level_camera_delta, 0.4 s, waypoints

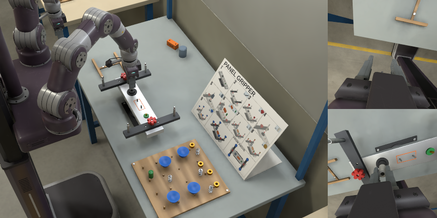R -142 1326 1341, 0 100 0, 34 0 -94, 20. L -497 1282 1614, 0 100 0, 43 0 -90, 52. Base. Camera 1448, 0 74 67, 100 0 0

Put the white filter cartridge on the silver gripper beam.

R500510500500500500480 L500500500 B500500500
